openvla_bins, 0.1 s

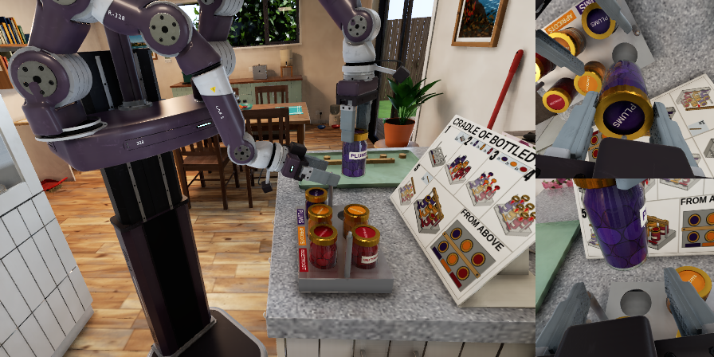R 150 -15 717, 94 25 24, 12 41 -90, 80. L 206 -107 678, 7 90 43, 70 -35 62, 56. Base. Camera 480, -6 -90 -43

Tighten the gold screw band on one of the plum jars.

128 128 128 128 128 128 217 128 128 128 128 128 128 122 128 128 128
